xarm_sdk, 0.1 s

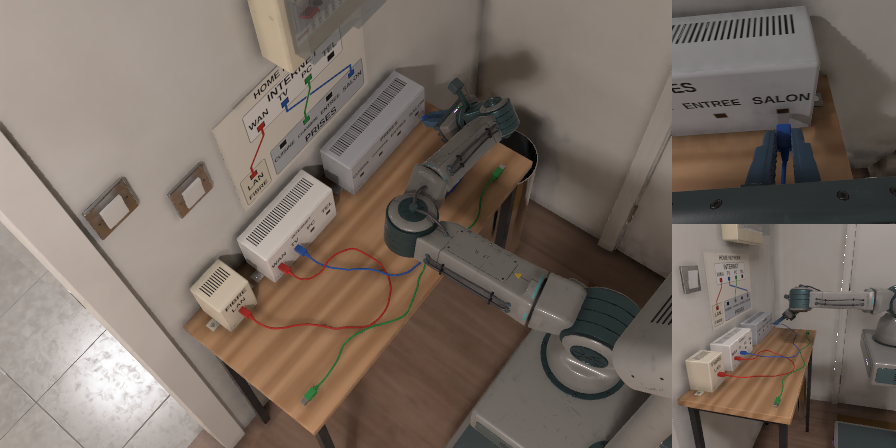R 640 -290 61, 77 0 -64, 1 -100 0, 14. Base. Camera 4 608 1574, 37 -32 -87, -77 -63 -10
arm.set_servo_cartesian([640.3, -290.0, 61.0, 179.7, -50.4, 0.8])
arm.set_gripper_position(107)
base.move(0.0, 0.0, 0.0)

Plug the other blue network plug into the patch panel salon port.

arm.set_servo_cartesian([645.3, -290.6, 60.5, 179.7, -50.4, 0.7])
arm.set_gripper_position(0)
base.move(-0.1, 0.0, 0.0)
